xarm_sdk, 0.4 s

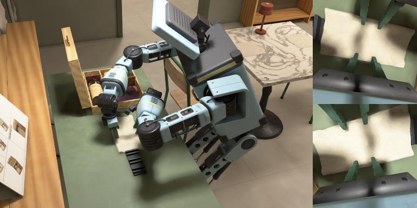R 512 57 15, -16 -1 -99, -11 99 0, 38. L 406 44 18, 37 4 -93, 11 -99 0, 39. Base. Camera 546 1307 1192, -14 -77 -62, -99 16 3
right.set_servo_cartesian([511.8, 57.3, 15.0, 179.7, -9.1, -173.7])
right.set_gripper_position(292)
left.set_servo_cartesian([405.5, 44.2, 17.9, -179.9, -22.0, 6.3])
left.set_gripper_position(300)
base.move(0.0, 0.0, 0.0)

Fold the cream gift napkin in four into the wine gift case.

right.set_servo_cartesian([511.8, 57.3, 12.0, 179.7, -9.1, -173.6])
left.set_servo_cartesian([404.6, 43.9, 14.1, -179.8, -22.0, 6.3])
left.set_gripper_position(277)
base.move(0.0, 0.1, 0.0)
